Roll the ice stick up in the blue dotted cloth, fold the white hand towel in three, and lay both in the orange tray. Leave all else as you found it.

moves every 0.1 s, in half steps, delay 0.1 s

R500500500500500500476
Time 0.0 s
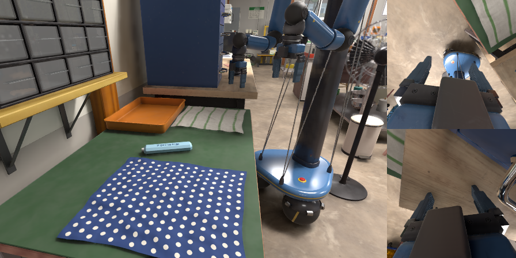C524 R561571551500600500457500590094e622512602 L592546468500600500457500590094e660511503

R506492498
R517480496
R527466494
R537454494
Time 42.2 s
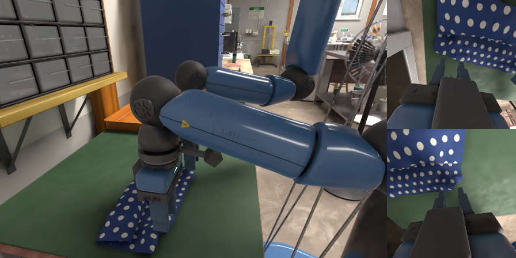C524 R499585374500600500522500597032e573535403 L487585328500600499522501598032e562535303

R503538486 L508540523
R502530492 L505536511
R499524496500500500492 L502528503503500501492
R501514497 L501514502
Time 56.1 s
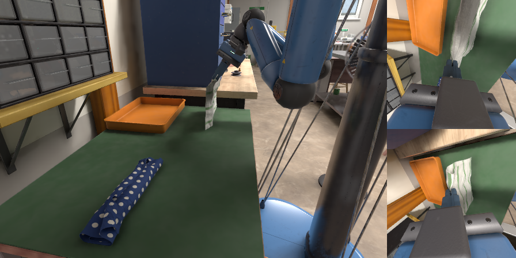C524 R529543502448585511583553483002e624535473 L521543459448585511583553483002e565536386

hold
hold
R483514504 L483514504
R466530506 L466530506501500502500
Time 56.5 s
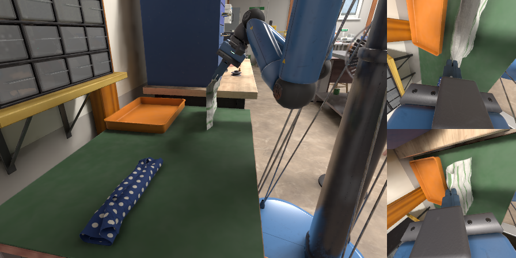C524 R529543502448585511583553483002e624535473 L520543459448585511583553483002e565536386

R451542509499500503500 L451542509
R443550512 L443550512499500503500
R438552512 L438552512
R438554512502500503500 L440552514501500502500
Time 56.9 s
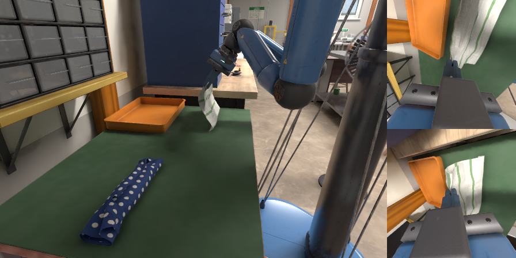C524 R518553504447584510583554483002e617536476 L509554461447584510582554483002e564536386

R438552512 L440552514502500503500
R440552514499500503500 L438554512
R440552514499500503500 L438554512
R441552513 L440550514501500502500
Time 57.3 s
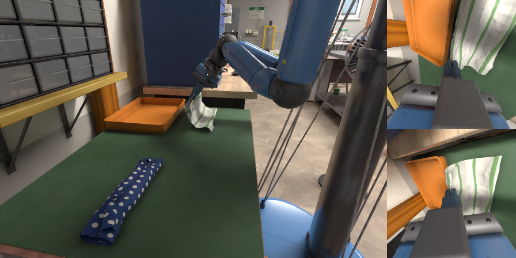C524 R504565507446584511582555483002e609536478 L495566464446583511582555483002e561535389

R449544510501500502500 L448544513
R460534508 L461534509499500503500
R479518504 L481518503
R494504502501500502500 L496502501501500502500
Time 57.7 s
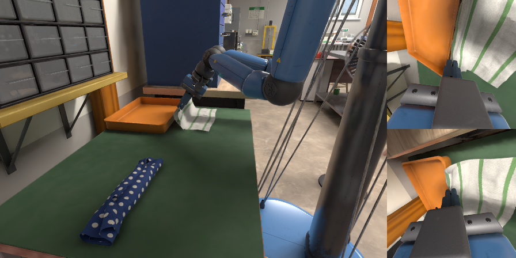C524 R494574509445583511581556483002e603535480 L486574466445583510581556483002e559535392

hold
hold
L500500500
hold
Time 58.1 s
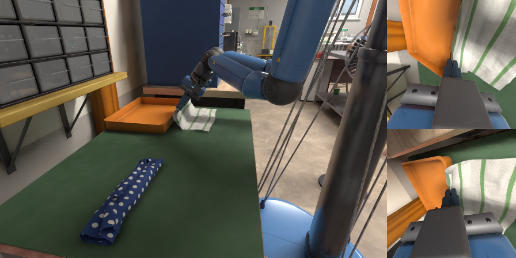C524 R494574509445583511581556484002e602535480 L485574466445583511581556484002e559535392

R511502498 L509504499
R527506494 L527506494
R545510492 L545510489
R559514487 L559516487
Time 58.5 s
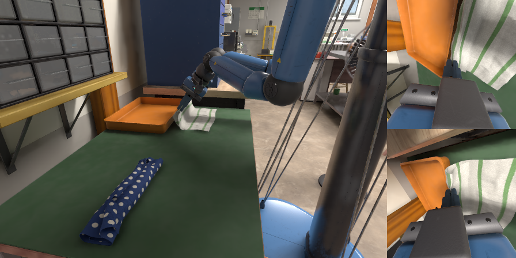C524 R496575508445583511581556484002e605535479 L487575465445583511581556484002e560535390

R563518487 L562518488
R559522487 L559522487
R554524488 L554524488
R553526489 L553526489
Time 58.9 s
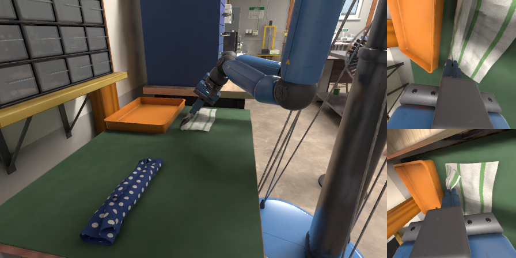C524 R511580505445583511581556484002e621535475 L502580462444582511581557484002e565536381

R551528490 L551526490
R551528490 L550528488
R547526491 L547528491
R539524491 L540524492
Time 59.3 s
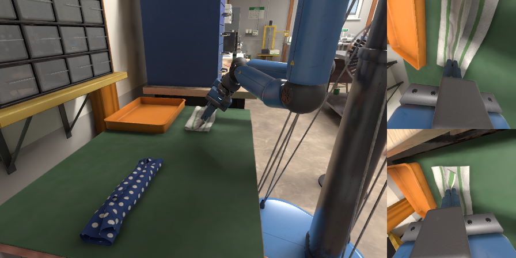C524 R521585503445583511581556484002e629534472 L512585460444582511581557484002e567536377

R527516494 L527516494
R511508498
hold
R500500500
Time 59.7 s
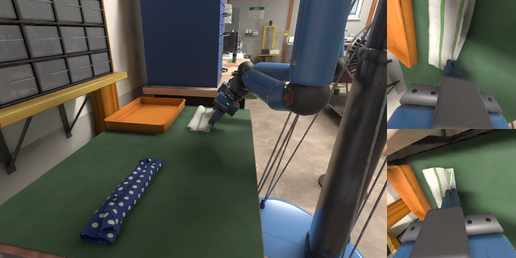C524 R527589502445583511581556484002e634533470 L518589459444582511581557484002e567536375

hold
hold
hold
hold
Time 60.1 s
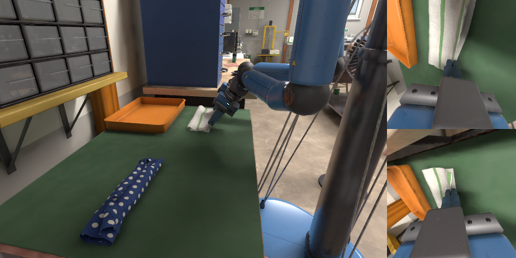C524 R527589502445583511581556484002e634533470 L518589459445583511581556484002e567536375

R500498500500500500516 L503498501500500500516
R502494499 L504496499
R504494499 L504494499
R504494499 L503494498
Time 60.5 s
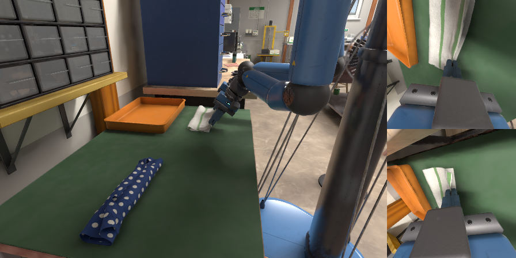C524 R527588502445583511581556484005e635533470 L518588459445583511581556484002e567536375

R504494499 L504494499
R504492499500500500516 L504492499500500500517
R511480498498500494500 L511480498498500494500
R512470497497500488500 L512470497498500487500
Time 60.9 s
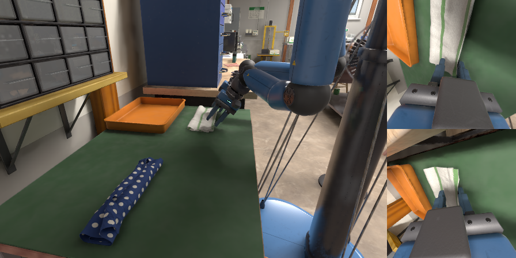C524 R528587502445583511581556484034e636533469 L520587459445583511581556484033e567536374

R488474503494500477500 L488472503496500476500
R458486509494500466500 L458484509492500467500
R438494512491500458500 L440494514489500459500
R431496515489500455500 L431498515490500456500
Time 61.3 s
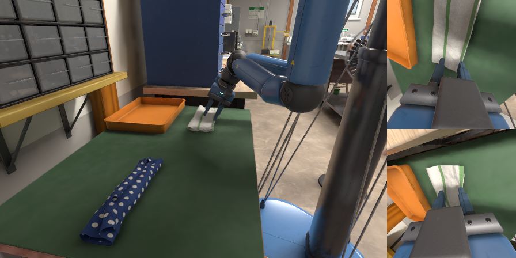C524 R524582503463593508591538482034e625535473 L515582460463593507591537482033e566536380

R431496515490500456500 L431498515493500457500
R441496513492500460500 L440496511493500461500
R458494509494500470500 L457494507493500471500
R472494504497500481500 L473494506495500482500
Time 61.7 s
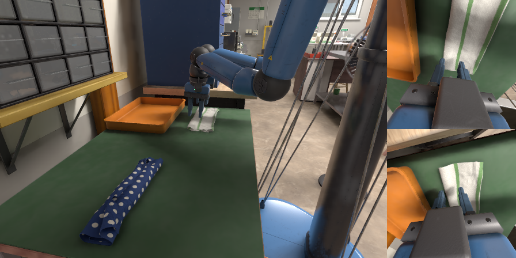C524 R509581506494600501598506480034e593533483 L501581463494600502598506480033e554533397

R487496502 L488496503499500491500
R498498501499500498500
L502500499
hold
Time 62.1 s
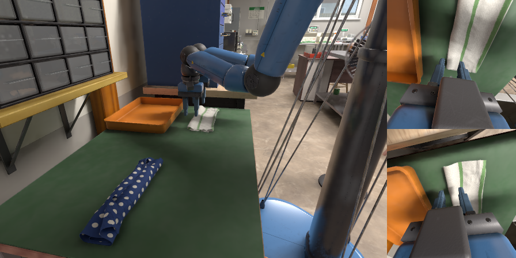C524 R507581506500600500598500480034e584531485 L498581463500600500598500480033e548531401

R499502498 L500504500
R497518499 L497518502
R498534501 L494534502
R499544503 L494542502
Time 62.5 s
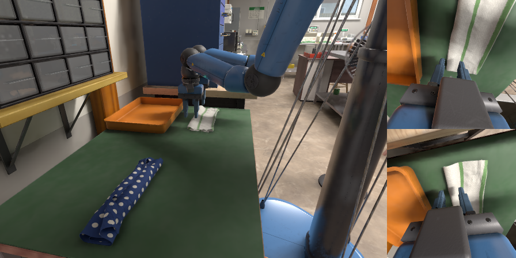C524 R507585506500600500598500480034e584531485 L498585463500600500598500480033e548531402

R500546500 L496546501
R500540500 L498540501500500500500
R500530500500500500491 L500530500500500500492
R502516499 L503516501
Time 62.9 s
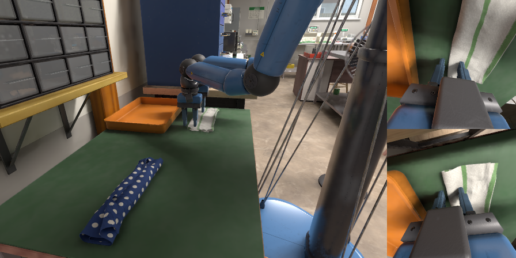C524 R507593506500600500598500480035e584531485 L497593464500600500598500480034e548531402

R506512498500500500483 L506512498500500500484
R506512498 L506512498
R503512501500500500491 L505512497498500501479
R507512500500500500500 L505512497
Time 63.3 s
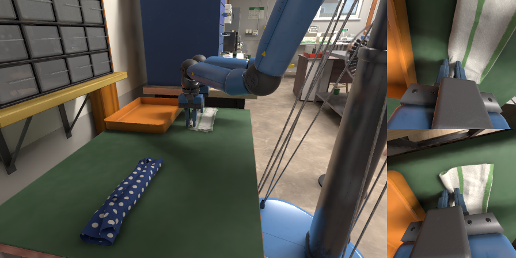C524 R508593506500600500598500480011e584531485 L498593464500600500598500480012e548531402

R507512500500500500495 L505512497500500500495
R507512500 L507512496500500500495
R507512500 L505512497
R509512499 L507512496
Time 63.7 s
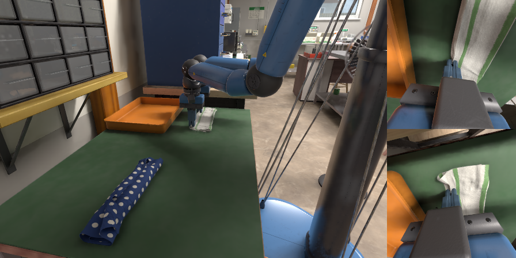C524 R508593506500600500598500480002e585531485 L499593463499600501598501480003e549532401

R512512499 L508512494499500498500
hold
R509512499
hold
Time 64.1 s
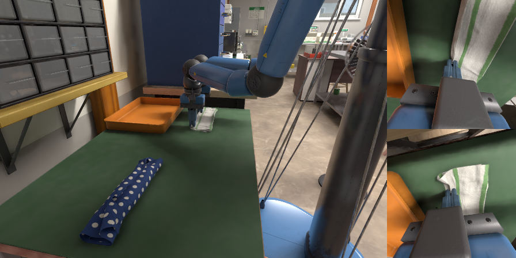C524 R509593506499600500598501480002e586531485 L500593463499600501598501480003e549532401

hold
R504490499 L505490497
R502464499 L503466498
R489432502499500503500 L493434500499500503500
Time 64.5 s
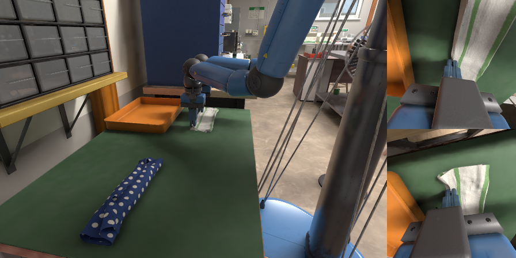C524 R510591506500600500598500480002e587532484 L500591463500600500598500480003e550532400

R479412502502500506500 L484412501501500504500
R461408499503500512500 L464408500502500511500
R442416500505500518500 L442414500503500519500
R426424501504500524500 L426422501505500526500
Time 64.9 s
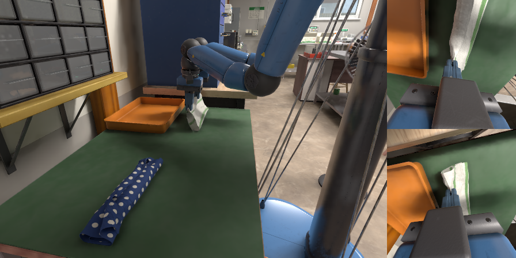C524 R501570506491600502598510480002e582530485 L492570463491600502598509480003e547531402

R416430503504500528500 L416432503506500527500
R406440507507500532500 L406442507507500532500
R399456510509500535500 L400456512507500536500
R393476516508500538500 L393476516507500539500
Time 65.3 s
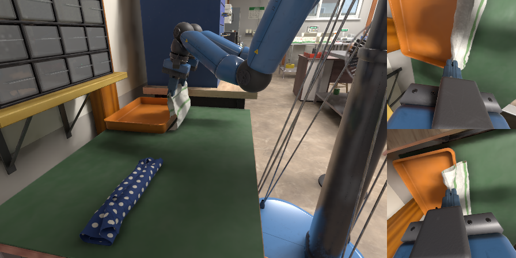C524 R484558507471596506594529481002e576527486 L475558464471596506594529481003e543529405

R391492520507500539500 L391494520507500539500
R390504523507500539500 L390504523508500538500
R390510523509500539500 L390510523509500539500
R399516522508500538500 L399516522508500538500
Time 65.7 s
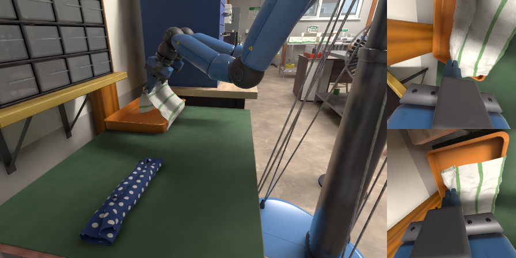C524 R459557511446583511582555483002e569524487 L451557468446583511582555483002e538527407

R408522521507500536500 L410522520507500536500
R418530518508500533500 L420530517508500533500
R431536515507500529500 L431536515507500529500
R446536512506500523500 L446534512506500523500
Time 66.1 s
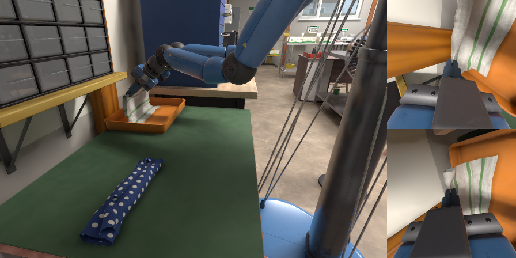C524 R438563515425565515563576487002e559517489 L429563473425564515563577487002e532524410

R462532508505500518500 L461530509504500517500
R491528504502500506500 L491528504502502506500
R518530498497500492500 L518530498500502493500
R536534493497500485500 L536534493497500485500
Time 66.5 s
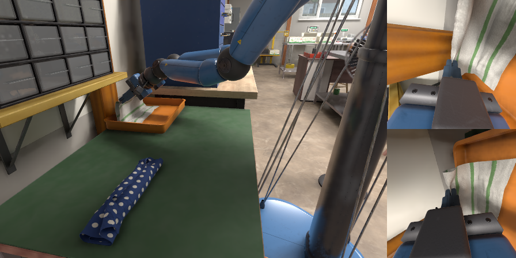C524 R433569516422560516559580488002e555514490 L425569474422560516559580488002e530522412

R542540491497500481500 L542540491496500479500
R542544491496500479500 L544546490494500477500
R542546491494500477500 L540544492496500479500
R542548491494500477500 L542546491497500478500
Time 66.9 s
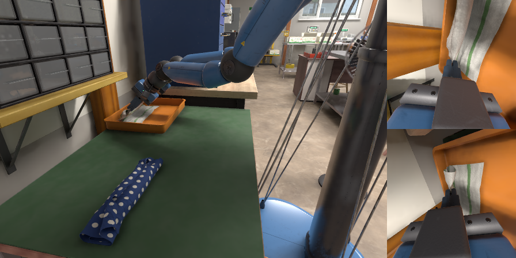C524 R444579514433573513572568486002e559517489 L435579472433573513571569485002e533524410

R540542492496500479500 L542544491497500478500
R536536493497500481500 L536536493495500482500
R527526494497500485500 L527526494496500486500
R515514497 L515514497499500491500
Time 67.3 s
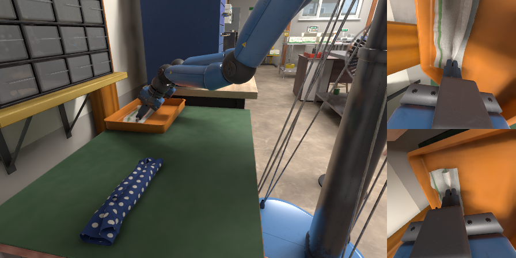C524 R451586513443581511580558484002e559517489 L442586470442581512579559484002e533524410

hold
hold
hold
R502498499500500500524 L502498499500500500524
R503496498 L503496498
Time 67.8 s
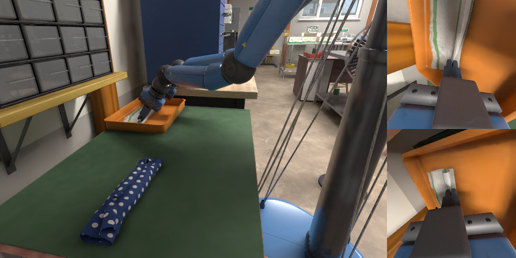C524 R452588513444582511581557484002e559517489 L443588470445583511581556484002e533524410

R506494498 L504494499
R504492499 L504492499
R504494499 L504494499
R504492499499500498500 L504492499
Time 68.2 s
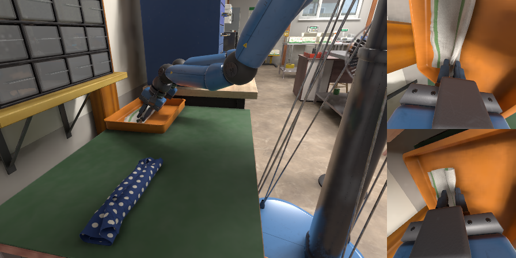C524 R453586512444582511581557484026e561519489 L444586470445583511581556484022e534525409

R509480499498500494500 L509476499498500494500
R515464497498500487500 L518460495496500486500
R529450493497500481500 L528448484494500477500
R542444491496500479500 L538444470494500470500
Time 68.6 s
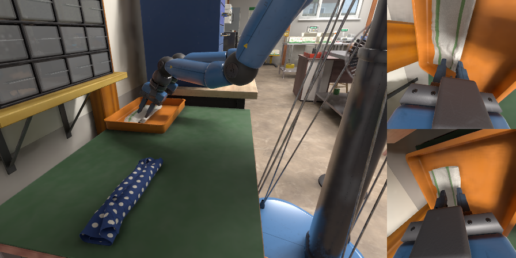C524 R456579512452587510586549483026e562520488 L448579468453588509586548482026e534525409

R565458486496500479500 L548460442493500464500
R586474481497500481500 L555480417491500461500
R596484479496500483500 L555490406491500461500
R599490479496500483500 L550494402492500462540
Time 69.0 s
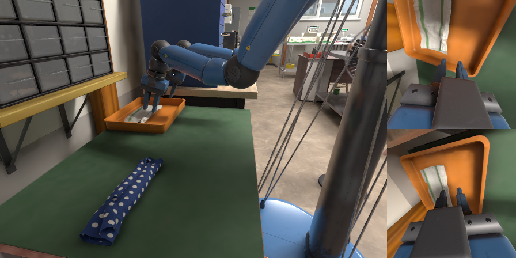C524 R471572509463593507591537482026e568524487 L458573455476597505595525480026e535527405

R600492481496500483500 L540498398493498468540
R599492482496500483540 L529498396494498477540
R600494484497500481540 L518502394496500483540
R600496488497500481540 L508504393497500488540
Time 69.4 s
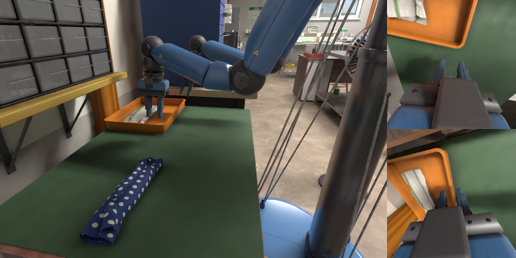C524 R492570505475597505595526481026e582530484 L466572433496600501598504480039e536529397

R601496493496500483540 L501504393498500494539
R597496493496500483540 L496506397
R579498495497500485530 L493506396
R554500498498500489500 L493506396
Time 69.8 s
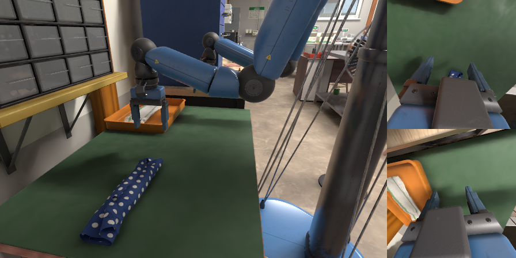C524 R515569503488599502597513480077e596534482 L465573407500600501598500480085e541532387

R528500498 L493506396
L492506397
L492506397
L493506396
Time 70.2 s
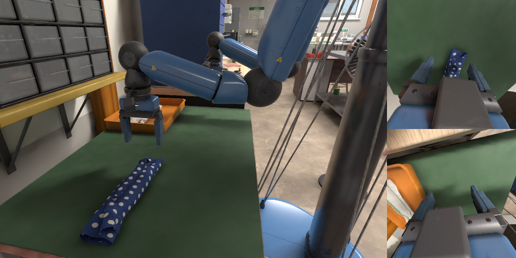C524 R519569503490599502597510480090e598534481 L464574384500600501598500480085e542533381

L493504396
L493504396
L492506397
L492504402
